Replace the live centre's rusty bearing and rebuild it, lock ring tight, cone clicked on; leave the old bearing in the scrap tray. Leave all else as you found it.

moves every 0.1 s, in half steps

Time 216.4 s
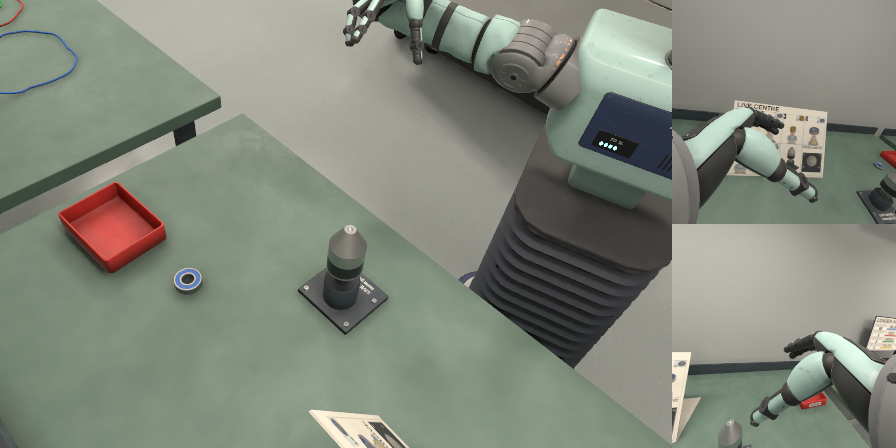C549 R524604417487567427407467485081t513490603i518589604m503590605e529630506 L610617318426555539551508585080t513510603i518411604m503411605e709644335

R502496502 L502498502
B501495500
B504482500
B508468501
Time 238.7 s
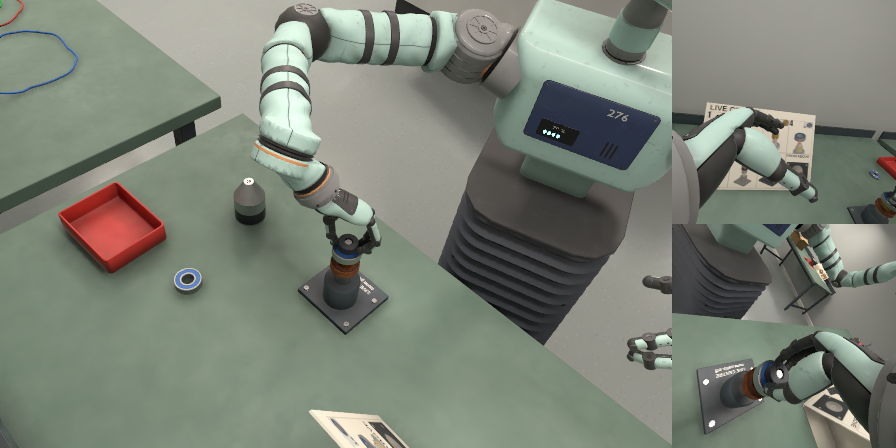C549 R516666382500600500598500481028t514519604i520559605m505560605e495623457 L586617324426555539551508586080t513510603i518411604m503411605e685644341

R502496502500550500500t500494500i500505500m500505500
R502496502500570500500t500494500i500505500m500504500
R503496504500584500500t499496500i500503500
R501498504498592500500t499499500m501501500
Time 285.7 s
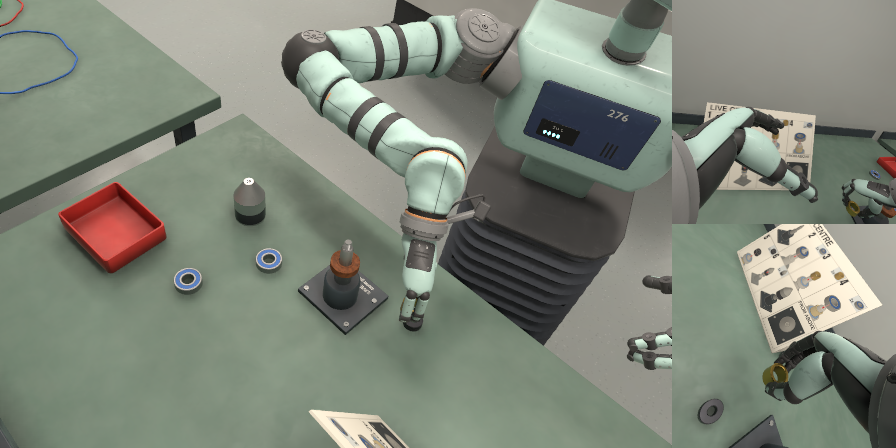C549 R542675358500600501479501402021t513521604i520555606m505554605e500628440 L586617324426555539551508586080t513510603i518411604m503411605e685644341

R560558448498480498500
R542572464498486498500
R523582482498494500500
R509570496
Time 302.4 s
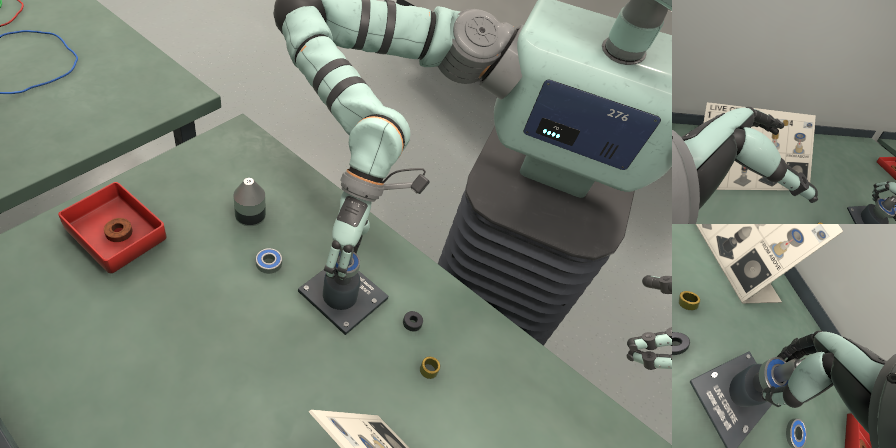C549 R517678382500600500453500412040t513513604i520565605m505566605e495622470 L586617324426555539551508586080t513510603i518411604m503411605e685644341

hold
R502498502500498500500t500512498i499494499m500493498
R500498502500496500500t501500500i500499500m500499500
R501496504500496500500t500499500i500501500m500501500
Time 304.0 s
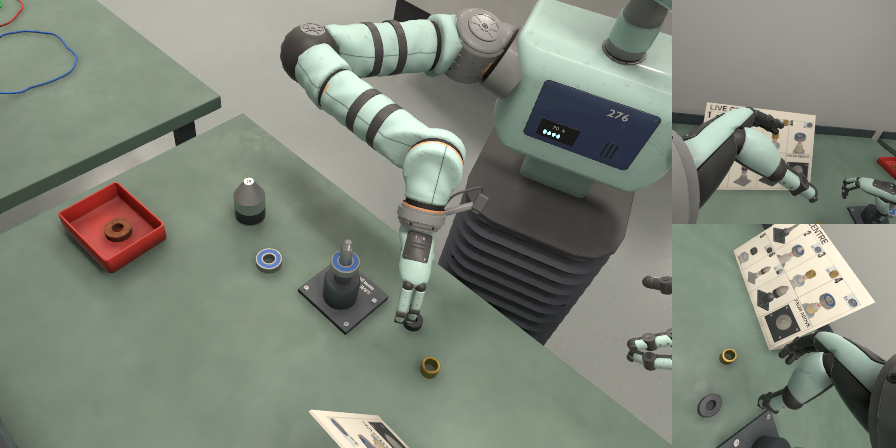C549 R540672360500600501477501403056t513505605i520573605m505574605e499625444 L586617324426555539551508586080t513510603i518411604m503411605e685644341

R568552441498478500500
R556566451498482500500
R540578464498486500500
R521568482
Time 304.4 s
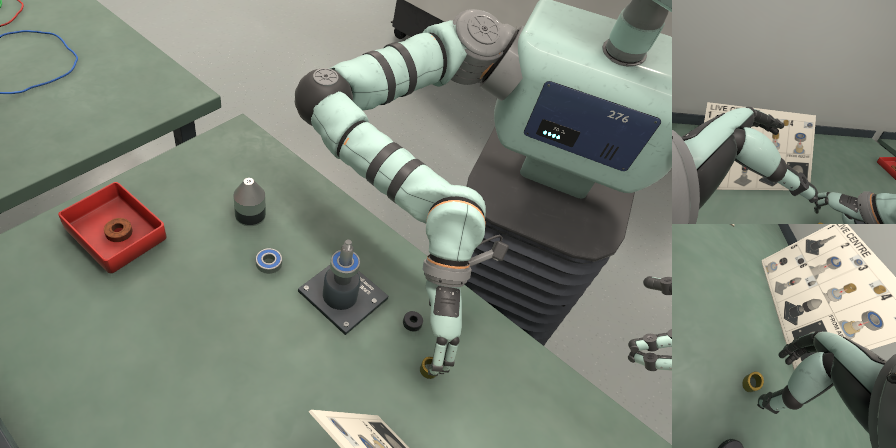C549 R551687350500600501490501401056t513505605i520573605m505574605e505635430 L586617323426555539551508586080t513510603i518411604m503411605e685644341

R508548499
R503526504
hold
R498500502
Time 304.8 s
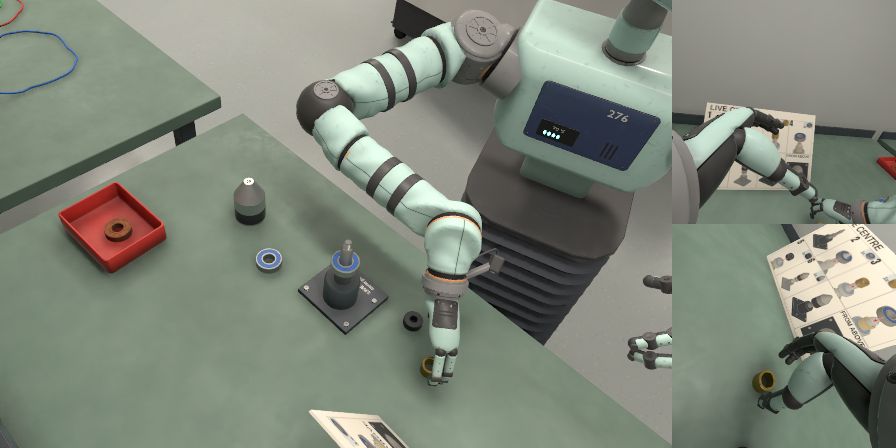C549 R552692350500600500490500401056t513505605i520573605m505574605e506640430 L586617324426555539551508586080t513510603i518411604m503411605e685644341

hold
hold
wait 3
R501498504
R499498504
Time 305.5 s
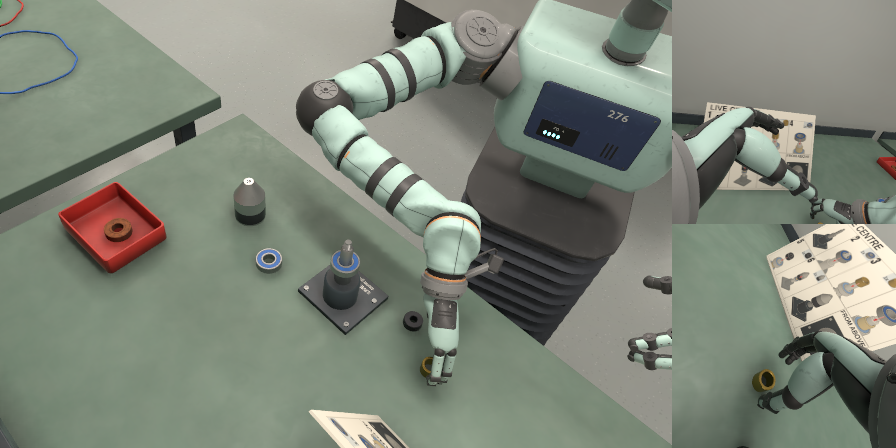C549 R551693350500600500490500401056t513505605i520573605m505574605e506640430 L586617324426555539551508586080t513510603i518411604m503411605e685644341

hold
hold
hold
R500512502t500505500i500495500m500495500
R500528500
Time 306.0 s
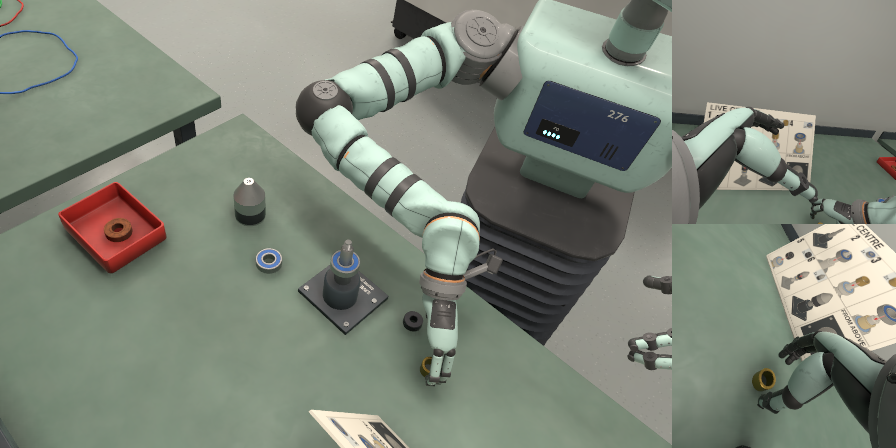C549 R551693350500600500490500401056t513505605i520573605m505574605e506641430 L586617324426555539551508586080t513510603i518411604m503411605e685644341

R500532500t500505500i500495500m500495500
R500526502t500505500i500496500m500495500
R503514504i499498500m500498500
Rt500511499i499494500m500494499
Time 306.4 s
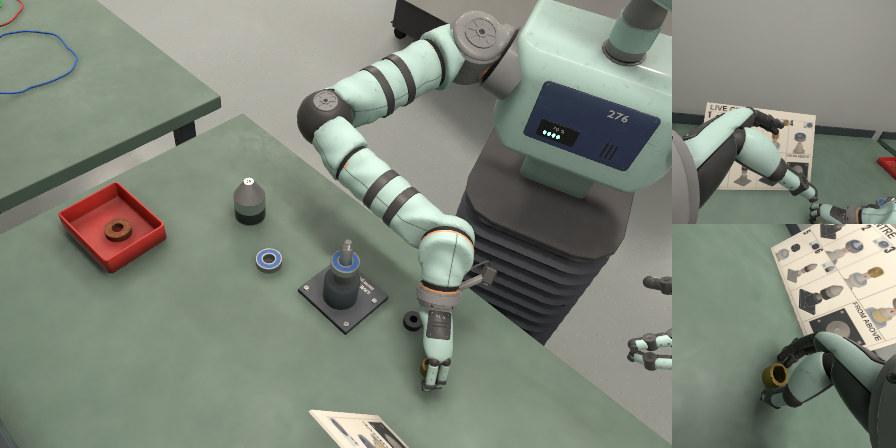C549 R551700350500600500490500401042t513512605i520567605m505567606e506645430 L586617323426555539551508586080t513510603i518411604m503411605e685644341

Rt500501500i500499500m500499500
R500496502
Rt500501500i500497500m500498500
Rt500508500i500491500m500491500
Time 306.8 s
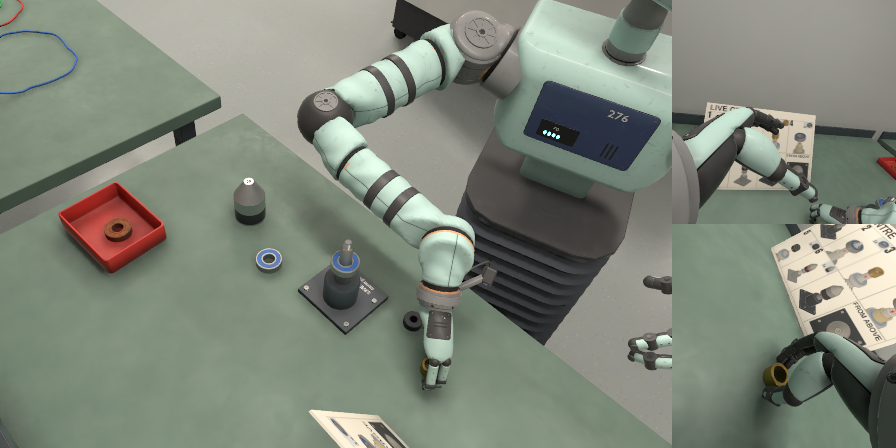C549 R551700350500600500490500401037t513515604i520564605m505565605e506645430 L586617324426555539551508586080t513510603i518411604m503411605e685644341

Rt500501500i500498500m500498500
Rt500508499i500496499m500496499
Rt500503500i500495500m500496500
Rt500504500i500495500
Rt500498500i500501500m500496500
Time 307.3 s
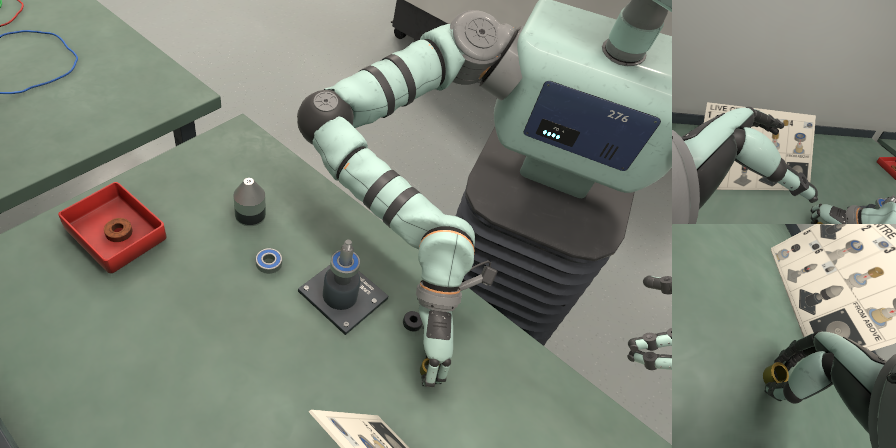C549 R551700350500600500490500401024t513520605i520557606m505557605e506645430 L586617324426555539551508586080t513510603i518411604m503411605e685644341

Rt500507499i499498499m500498499
Rt501515496i499494498m500496498
Ri499493498m500496498
Rm500495498
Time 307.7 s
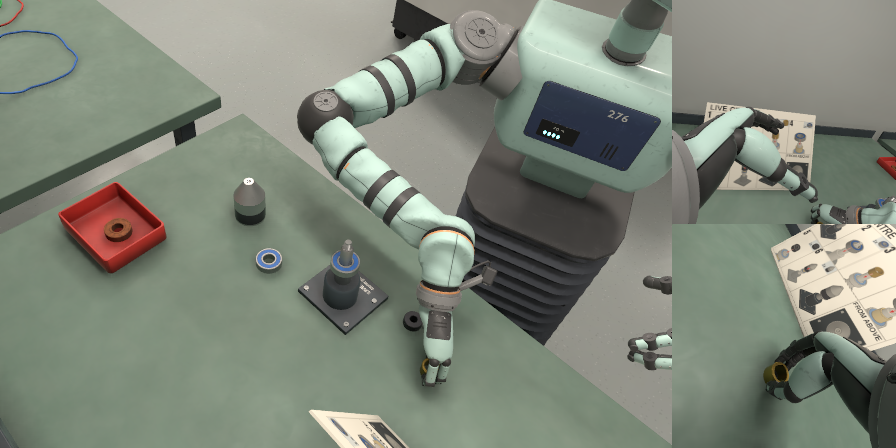C549 R551700350500600500490500401022t513523604i520557605m505557605e506645430 L586617324426555539551508586080t513510603i518411604m503411605e685644341

Rt501513497i499492499m500493498
hold
Ri499492498
hold
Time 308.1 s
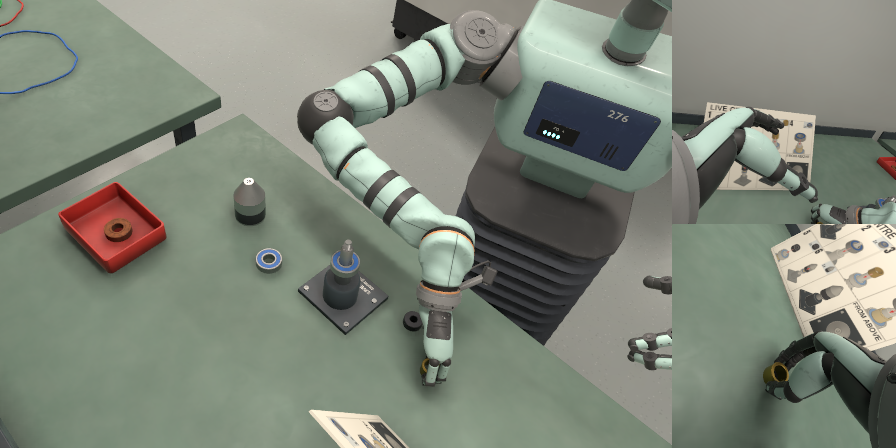C549 R551700350500600500490500401022t513522604i520557605m505556605e506645430 L586617324426555539551508586080t513510603i518411604m503411605e685644341

R500494502
R500476502500504500500
R499456504500508500500
R488434514500512500500
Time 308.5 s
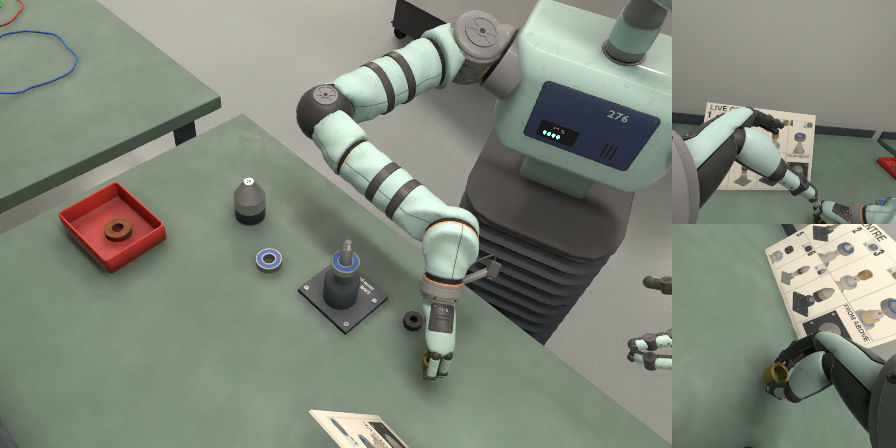C549 R551694350500600500486500401022t513522604i520557605m505556605e506642430 L586617323426555539551508586080t513510603i518411604m503411605e685644341

R478418524500514500500
R462422537500516500500t502516495i499492498
R450432548500516500500t502518494i499491498m500493497
R445438553500514500500t502520493i499490497m500492496
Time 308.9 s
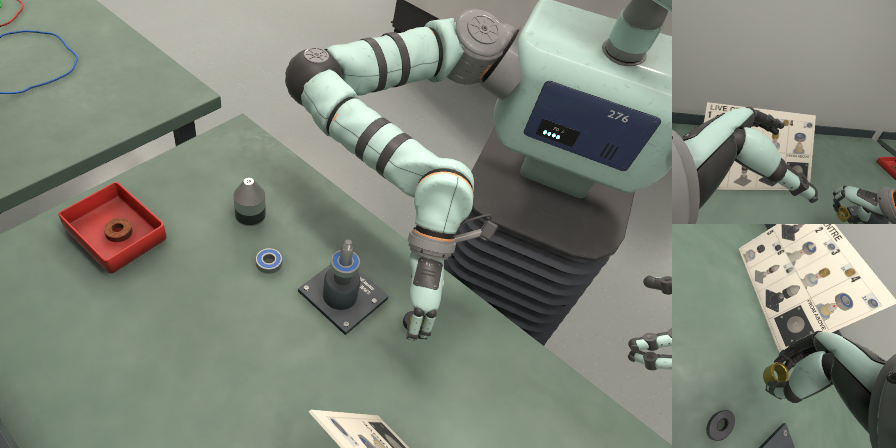C549 R542678359500600500474500403021t513523604i521557605m505556605e501631438 L586617324426555539551508586080t513510603i518411604m503411605e685644341

R443442553502514500500i498490497
R445440553502516500500t502519494m499491497
R445440555500516500500
R443440555500514500500
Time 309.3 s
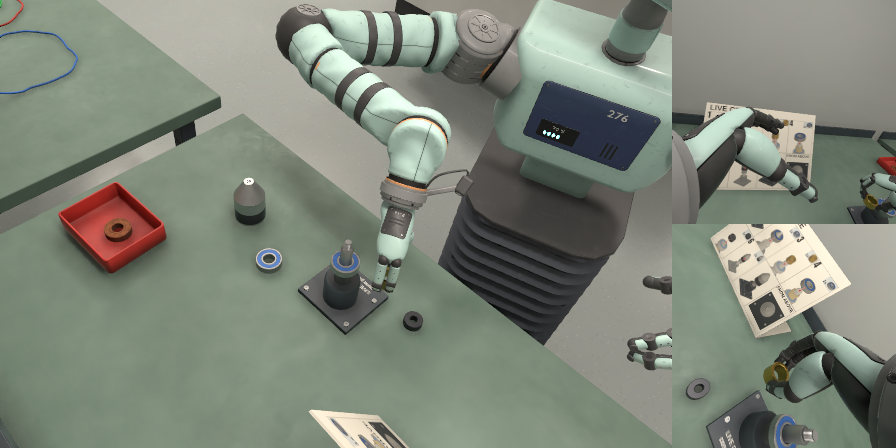C549 R531667368500600499465499406021t513523604i520557605m505556605e496622453 L586617324426555539551508586080t513510603i518411604m503411605e685644341

R443442555502514500500
R443446555502514500500
R446456551502514502500
R466486535502510502500
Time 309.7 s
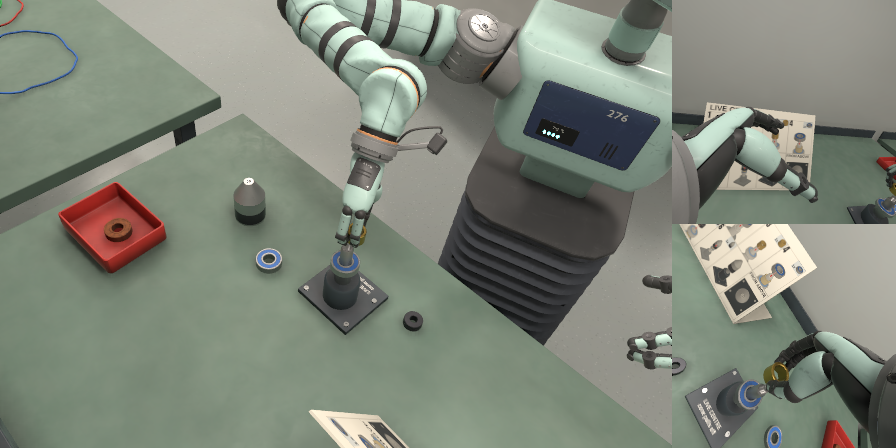C549 R517656381500600500454500411021t513523604i520557605m504556605e496615469 L586617324426555539551508586080t513510603i518411604m503411605e685644341

R485514517500506500500
R495514507500502500500
R498502502
hold
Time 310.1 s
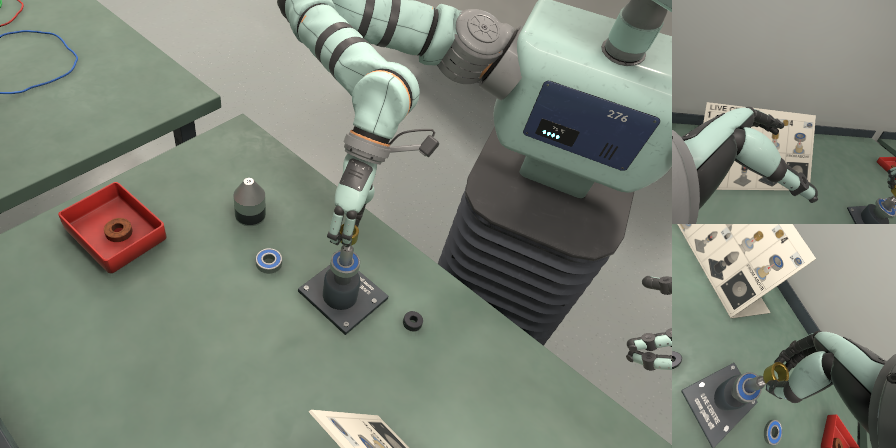C549 R516659382500600500453500412021t513523604i520557605m504556605e496615471 L586617324426555539551508586080t513510603i518411604m503411605e685644341

hold
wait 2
R503512504
R503528506
R503534506
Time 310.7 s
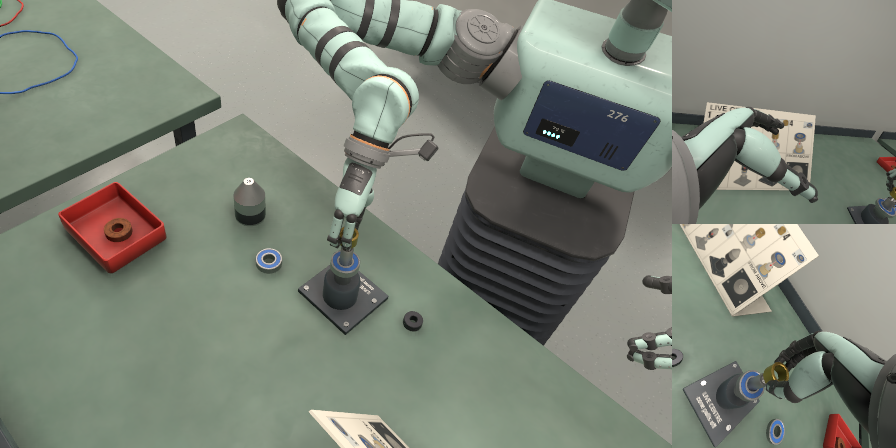C549 R516662383500600500453500412021t513523604i520557605m504556605e496616472 L586617324426555539551508586080t513510603i518411604m503411605e685644341

R503534504
R502534502e499508492
R502534502
R502528502
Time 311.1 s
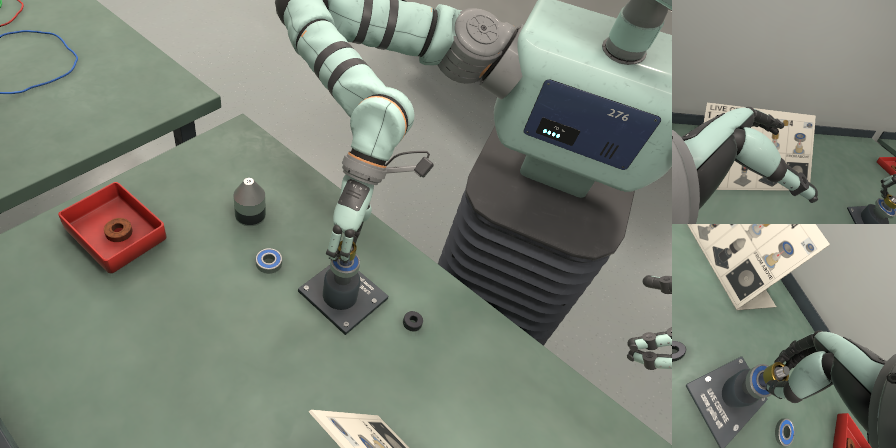C549 R516670383500600500453500412021t513523604i520557605m504556605e495618471 L586617324426555539551508586080t513510603i518411604m503411605e685644341

R500520502
R500508502
hold
hold
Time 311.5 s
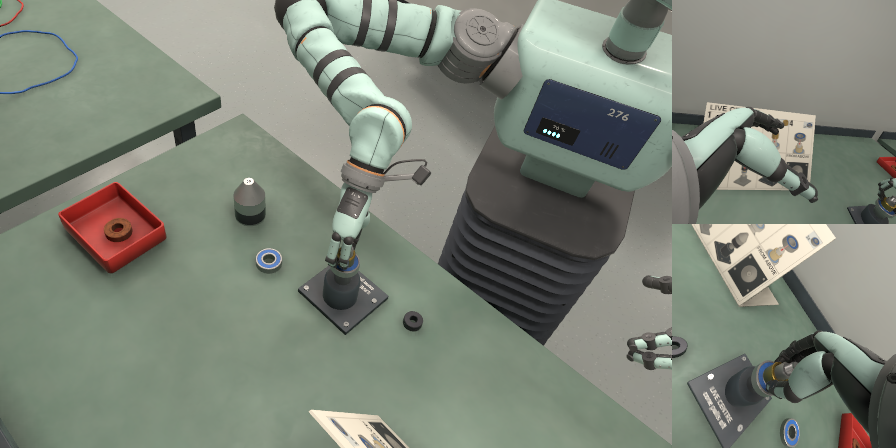C549 R516674383500600500453500412021t513523604i520557605m504556605e495620471 L586617324426555539551508586080t513510603i518411604m503411605e685644341

R500498502500502500500t500514496i499492498m501494498
R500498502500504500500t500505499i500497499m500498499
R502498502500504500500t500499500i500501500m500501500
R502494502t500499500i500501500m499501500
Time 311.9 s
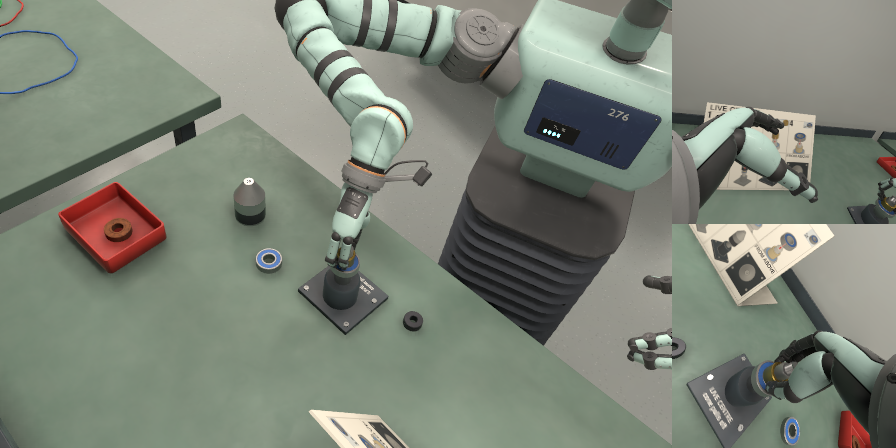C549 R516674383500600500451500413023t513522604i520558605m505557605e495620470 L586617324426555539551508586080t513510603i518411604m503411605e685644341

R502474502t500499500i500502500m500502500
R500448502t500498500i500502500m500502500
R491428508t500494500i500505500m500505500
R478428514500502500500t500489500i500510500m500510500
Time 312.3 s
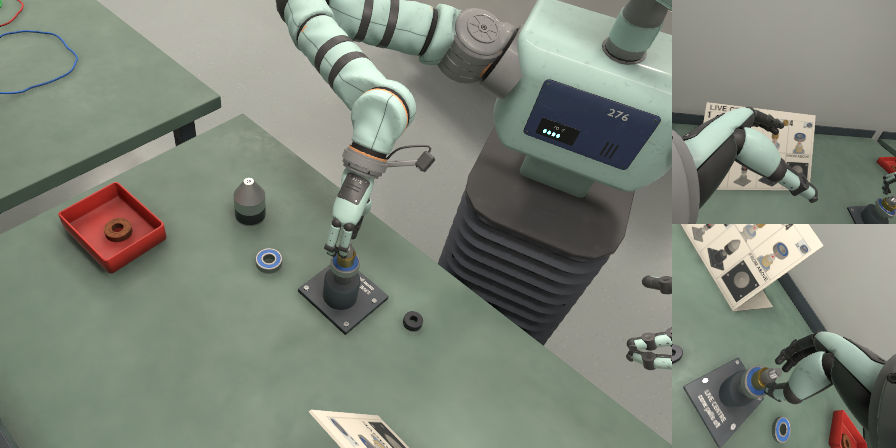C549 R515664383500600500451500413029t513519604i520561605m504560605e496616472 L586617324426555539551508586080t513510603i518411604m503411605e685644341

R456476526500510500500t500485500i500514500m501515500
R434530539500518500500m501511500
R424556542500522500500
R424560542500524500500
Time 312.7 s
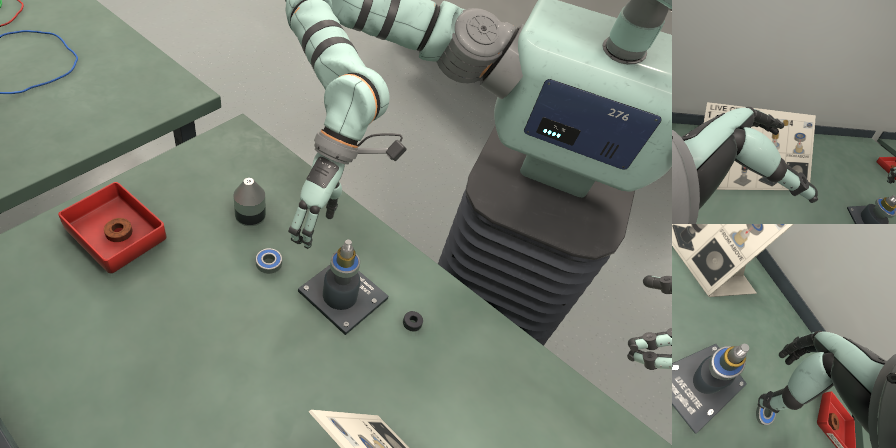C549 R502667390500600500441500419057t513505605i520574605m505574605e497615482 L586617324426555539551508586080t513510603i518411604m503411605e685644341

R428560542500522500500
R434562539500520502500
R447572530500518502500
R463580521500512502500
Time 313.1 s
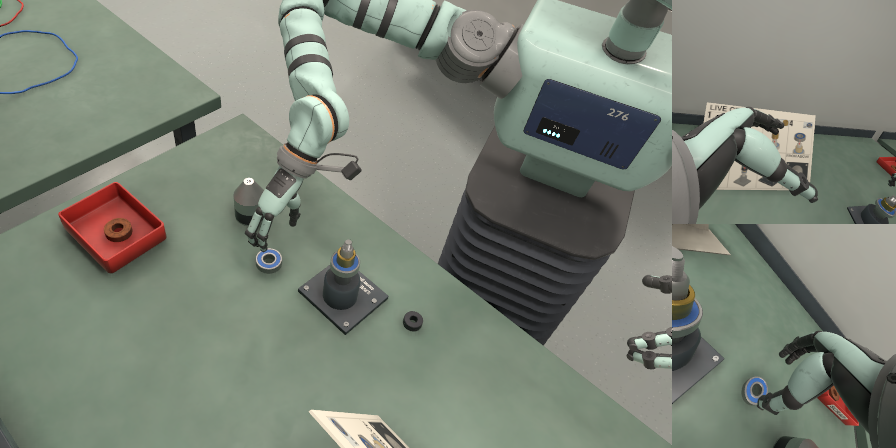C549 R487682398501600500429500429058t513504604i520575605m505574605e497617487 L586617324426555539551508586080t513510603i518411604m503411605e685644341

R482568511
R495546505500502500500
R502522502
R504506501
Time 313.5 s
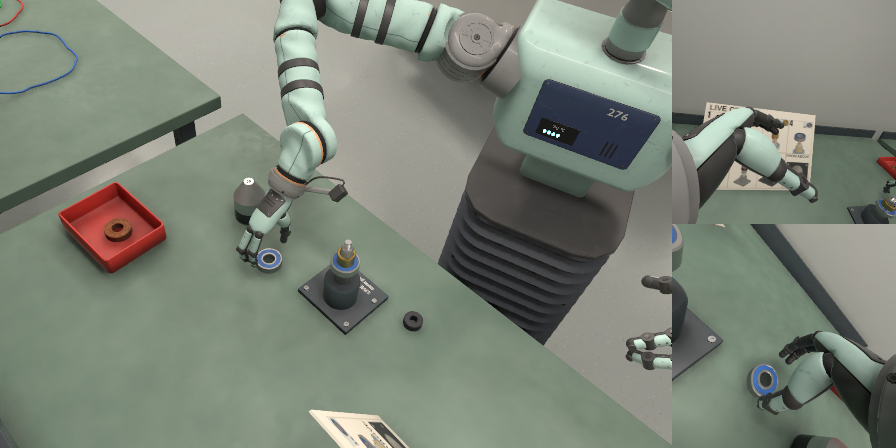C549 R485694399501600500428501431058t513504604i520575605m505574605e496622485 L586617324426555539551508586080t513510603i518411604m503411605e685644341

hold
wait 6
R502496500
hold
hold
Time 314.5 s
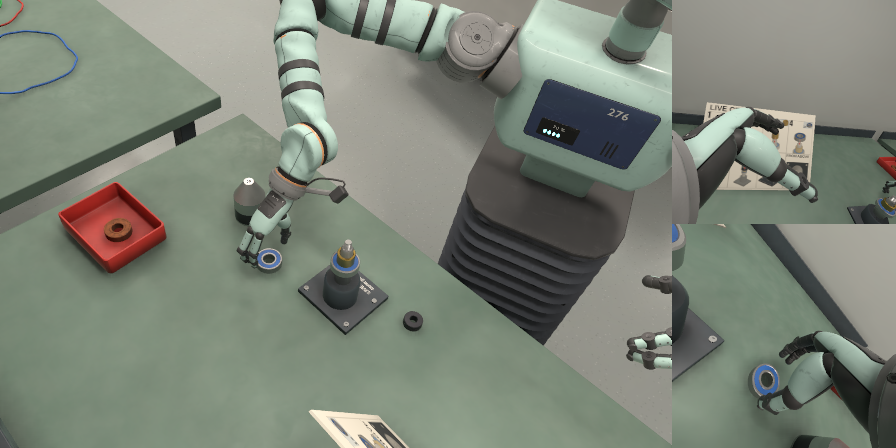C549 R485694399500600500428501431058t513504604i520575605m505574605e496622485 L586617324426555539551508586080t513510603i518411604m503411605e685644341

hold
R502512500
R502526500
R502526500
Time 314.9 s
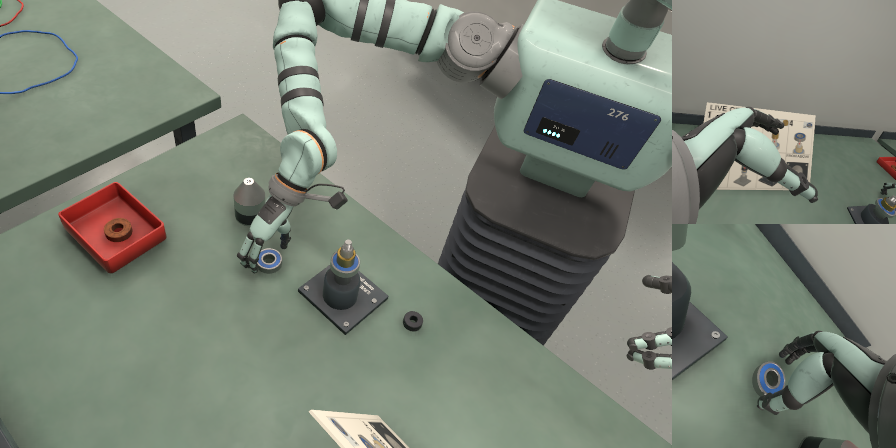C549 R485698399501600500428501431058t513504604i520575605m505574605e496624484 L586617324426555539551508586080t513510603i518411604m503411605e685644341

R502522502
R502512502
hold
hold
Rt500503500i500497500m500497500
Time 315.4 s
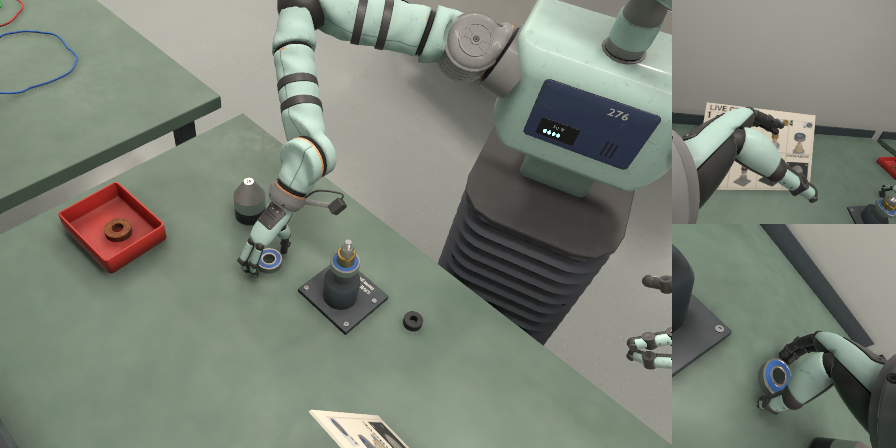C549 R485701399500600500428501431058t513504604i520575605m505574605e495626483 L586617324426555539551508586080t513510603i518411604m503411605e685644341

Rt500509500i500492500m500492500
Rt500504500i500495500m500495500
Rt500507500i499497500m500497500
Rt501516498i499493499m500493498
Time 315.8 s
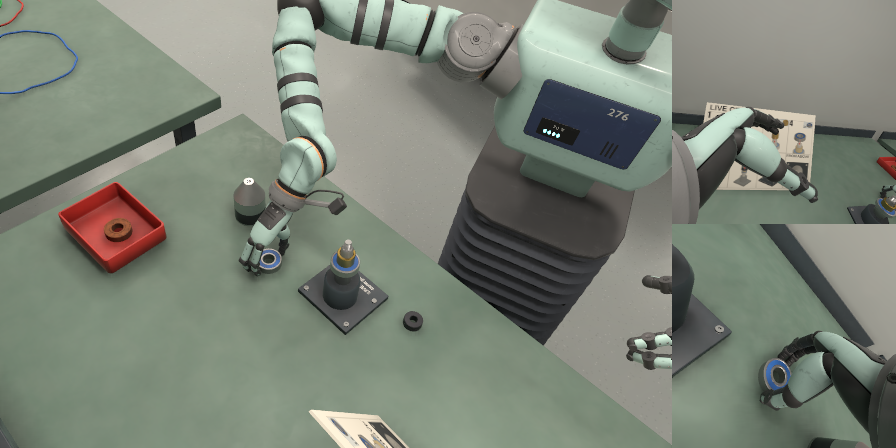C549 R485701399500600500428501431047t513510605i520569605m505569605e495626483 L586617324426555539551508586080t513510603i518411604m503411605e685644341

Rt501525495i499489498m500489497
Rt501523495i499489499m500489497
Rt501524494i499487498m500486497
hold
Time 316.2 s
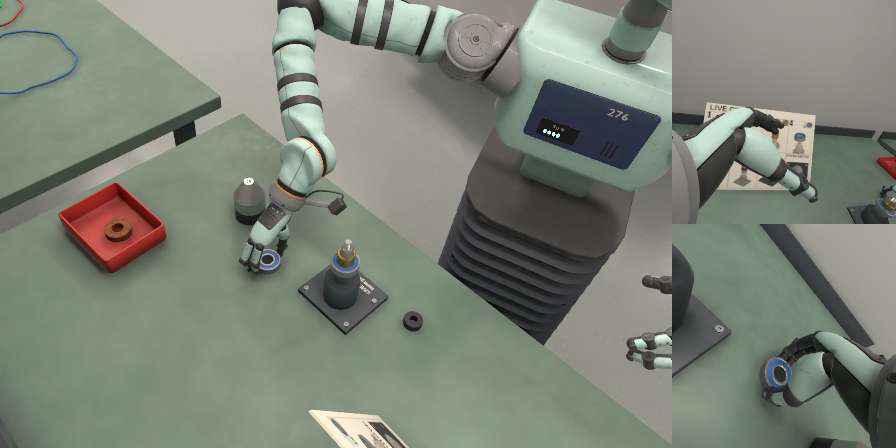C549 R485701399500600500428501431040t513514604i520566605m505567605e495626483 L586617324426555539551508586080t513510603i518411604m503411605e685644341

hold
Rt502524494
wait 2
R502474502
R502448502498496500500
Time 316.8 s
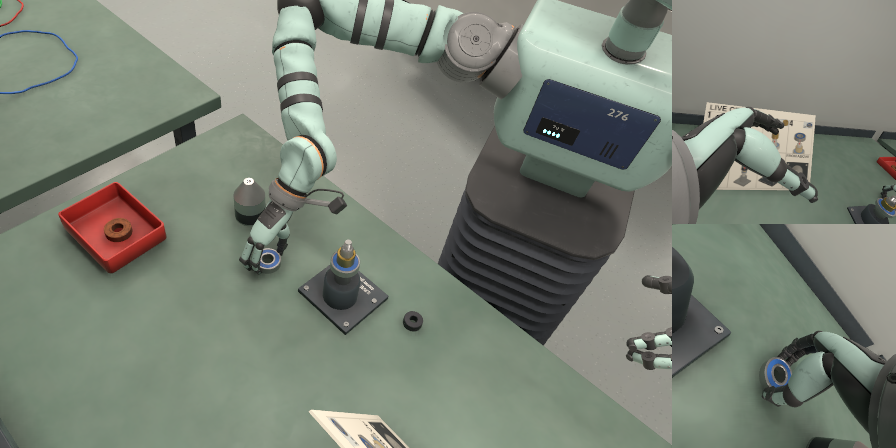C549 R485699399500600500428501431040t513514604i520566605m506567605e495625484 L586617324426555539551508586080t513510603i518411604m503411605e685644341

R506422499500494500500
R513404496500492500500
R524400489500490500500
R538404483500486500500
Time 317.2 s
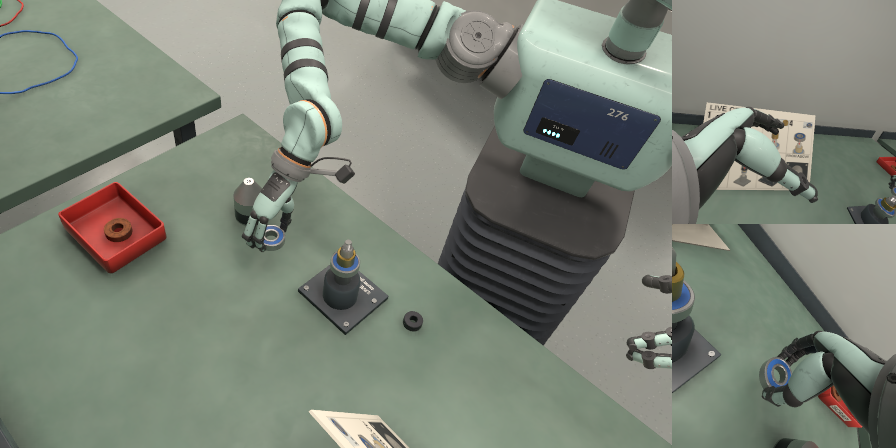C549 R487681398500600500432500427040t513514604i520566605m506567605e497617487 L586617324426555539551508586080t513510603i518411604m503411605e685644341

R550412475500484500500
R563422468500484500500e497488474
R572434462500482500500e495490460
R578444459500480500500
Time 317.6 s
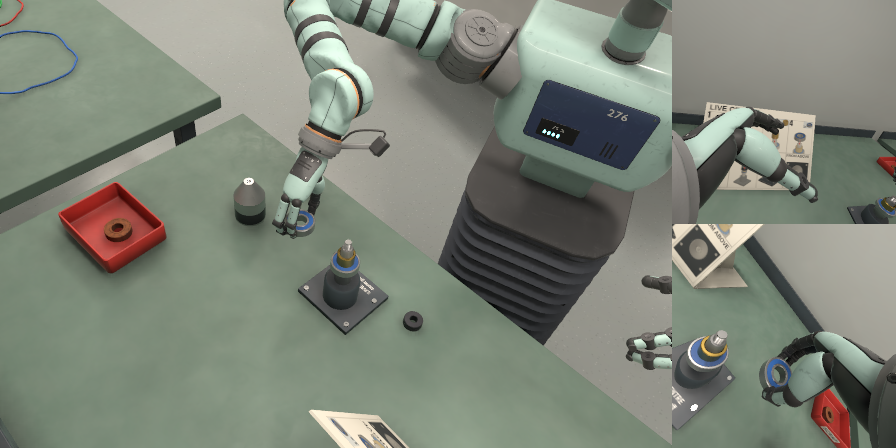C549 R498666392500600500440500420040t513514604i520566605m506567605e497614483 L586617324426555539551508586080t513510603i518411604m503411605e685644341

R580450459502482500500
R576460462500482500500
R554488474500488500500
R526516489500494500500
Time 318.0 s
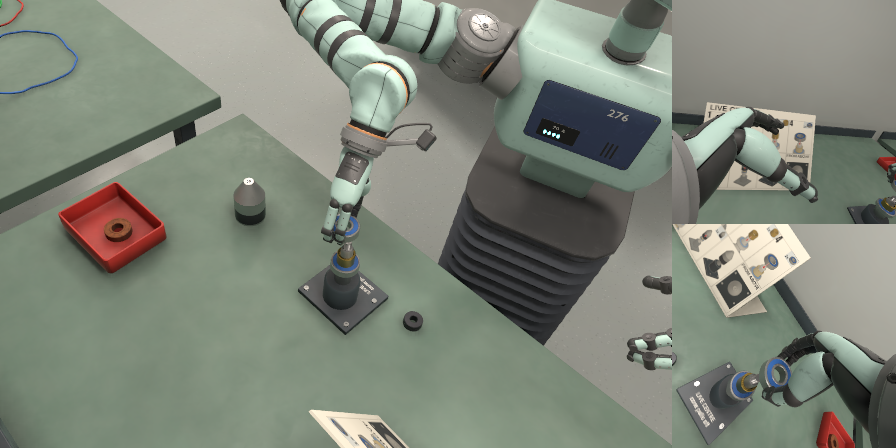C549 R515657382500600500452500412040t513514604i520566605m506567605e496614472 L586617324426555539551508586080t513510603i518411604m503411605e685644341

R510516498
hold
R502498502
hold
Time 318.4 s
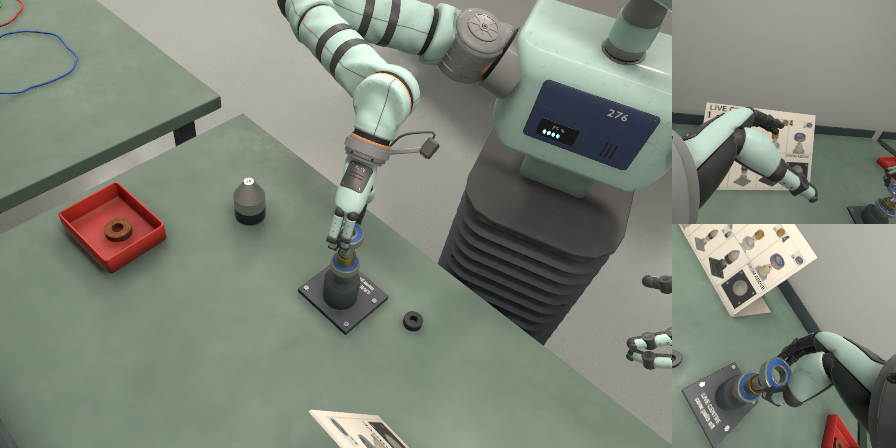C549 R516660382500600500453500412040t513514604i520566605m506567605e496615471 L586617324426555539551508586080t513510603i518411604m503411605e685644341

R502498502
R503510504
R503524504
R503530504
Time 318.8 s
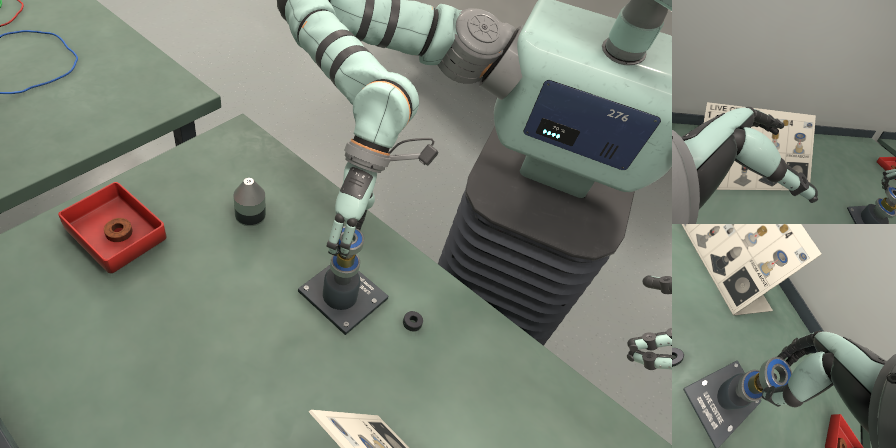C549 R516664382500600500453500412040t513514604i520566605m506567605e496616471 L586617324426555539551508586080t513510603i518411604m503411605e685644341

R503530504
R502524502
R502518502
hold
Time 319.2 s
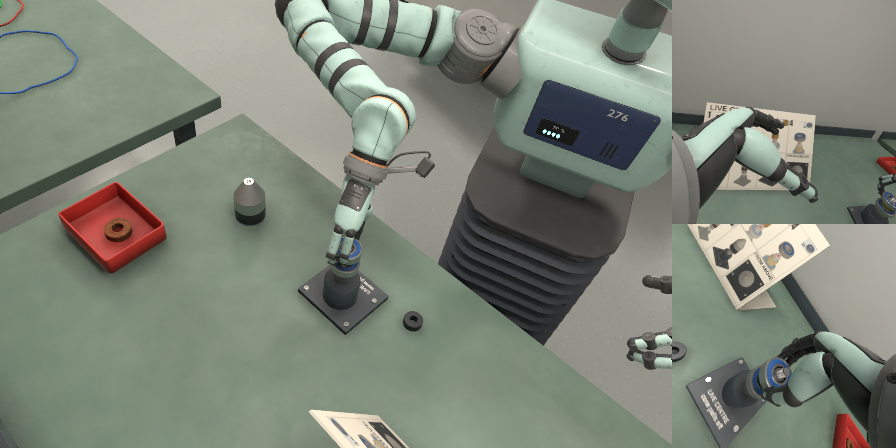C549 R517669382500600500453500412040t513514604i520566605m506567605e495619471 L586617324426555539551508586080t513510603i518411604m503411605e685644341

hold
R500498502
hold
Rt503523494i499489498m499488497
R502498502500498500500t501511498i499495499m500494499
Rt499500500i499500500m501500500
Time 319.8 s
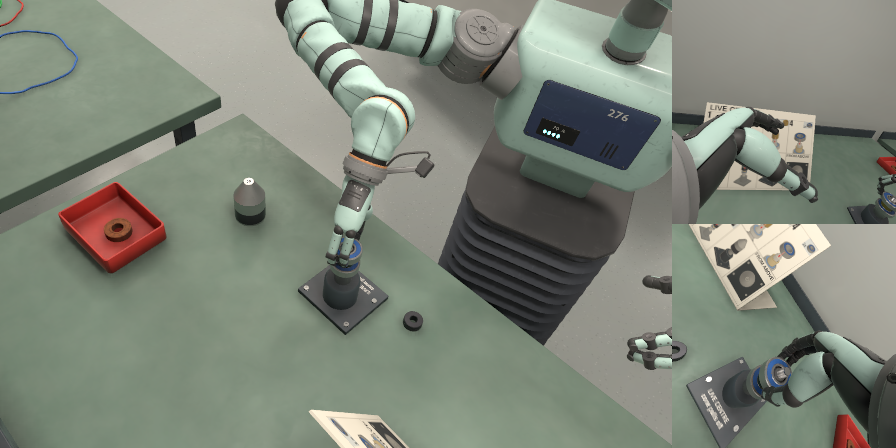C549 R517669382500600500454500411040t513514604i520566605m505567605e495619471 L586617324426555539551508586080t513510603i518411604m503411605e685644341

R500498502500496500500t499499500i500501500m501501500
Rt500499500i500502500m500502500
R502484502t500499500i500502500m500502500
R502464502t500497500i500503500m500503500
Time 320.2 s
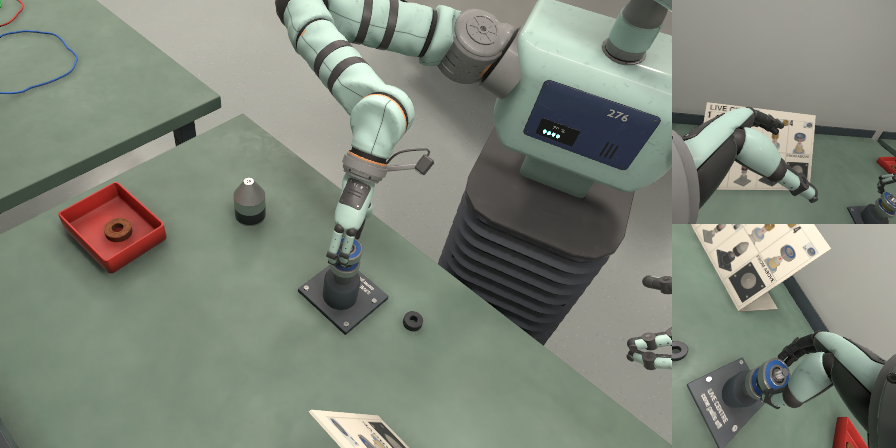C549 R517667382500600500455500411045t513511605i520569605m506569605e495618471 L586617324426555539551508586080t513510603i518411604m503411605e685644341

R512452498t500492500i500506500m500506500
R531452490500496500500t500494500i500504500m500504500
R550482485500488500500
R563526480500482500500
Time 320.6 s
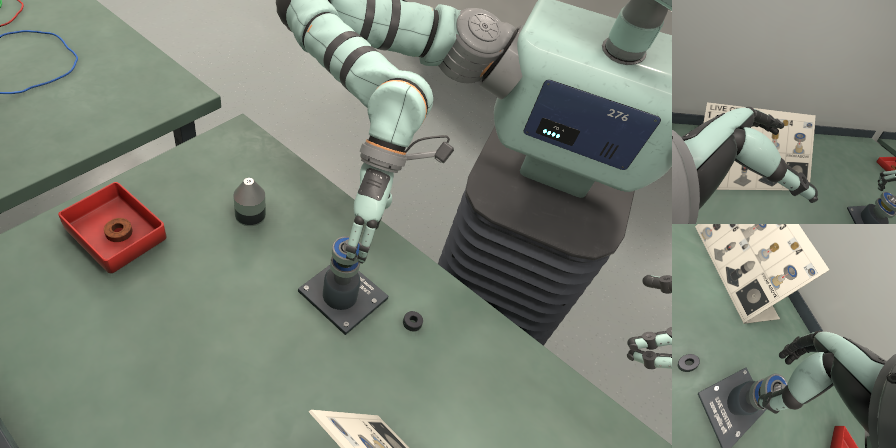C549 R524662380500600500461500408056t513505605i520573605m506574605e496616467 L586617324426555539551508586080t513510603i518411604m503411605e685644341

R571552477500480500500
R573558476500480498500
R571558477498480498500
R569560479498480500500e508542442
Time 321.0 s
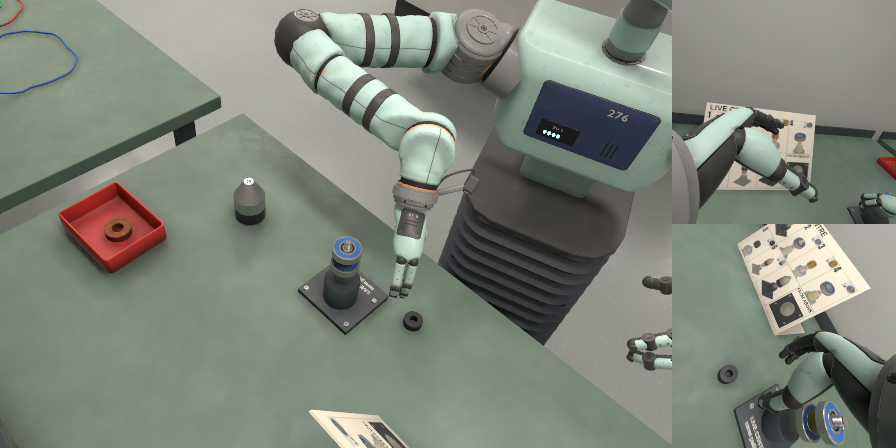C549 R540676374500600500475500403056t513505605i520573605m506574605e496625454 L586617324426555539551508586080t513510603i518411604m503411605e685644341

R556568486500484500500
R541576488500488500500
R523568494
R508550501498498498500
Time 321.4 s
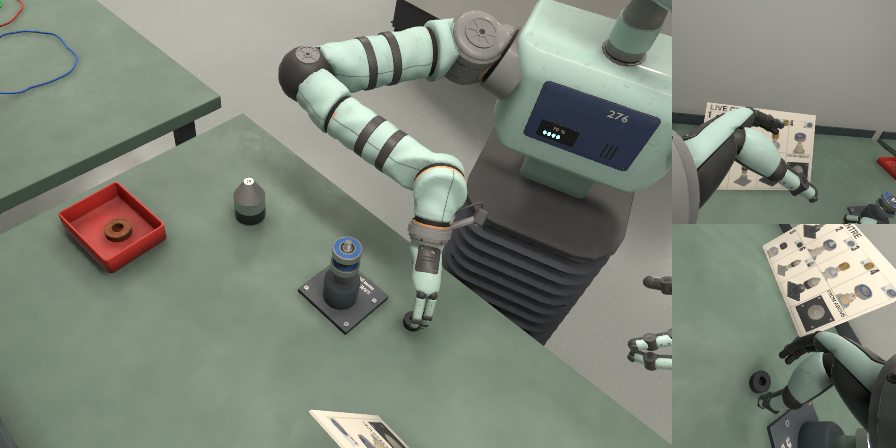C549 R547691371500600501482501402056t513505605i520573605m506574605e498635446 L586617323426555539551508586080t513510603i518411604m503411605e685644341

R501528504
hold
R500500502
hold
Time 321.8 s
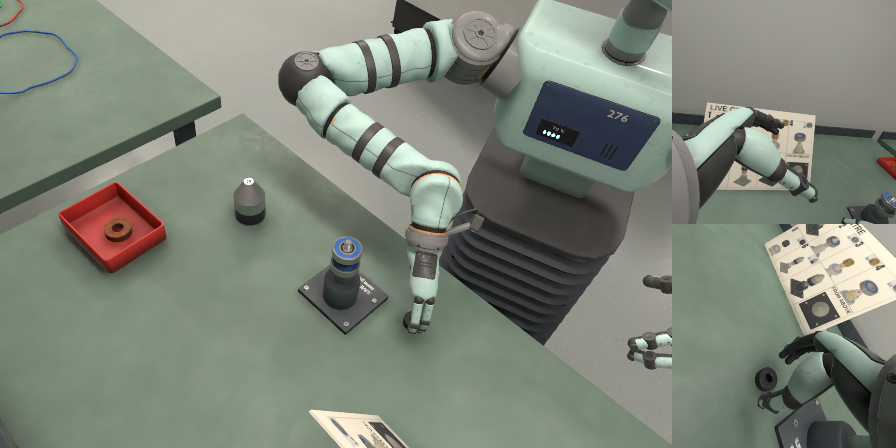C549 R547694372500600500483500402056t513505605i520573605m506574605e498638446 L586617324426555539551508586080t513510603i518411604m503411605e685644341

hold
hold
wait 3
R501496504
hold
